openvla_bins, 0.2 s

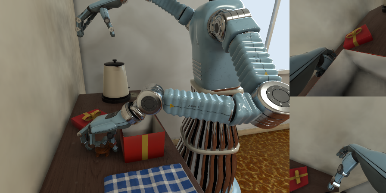R -198 -258 686, 0 93 36, -100 0 0, 108, tips 16 23 126, 25 155 127, 7 155 127, -11 156 122, -28 156 103. L -136 161 550, 0 93 36, 98 6 -18, 68, tips 16 -46 128, 26 -131 127, 7 -131 127, -10 -63 72, -21 -60 63. Camera 1112, 0 -93 -36

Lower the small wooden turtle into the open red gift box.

128 128 128 128 128 128 255 128 128 128 128 128 128 128 128 128 128 128 128 128 128 128 128 127 128 128 128 128 137 128 126 128 128 130 128 128 130 128 128 128 128 128 128 128
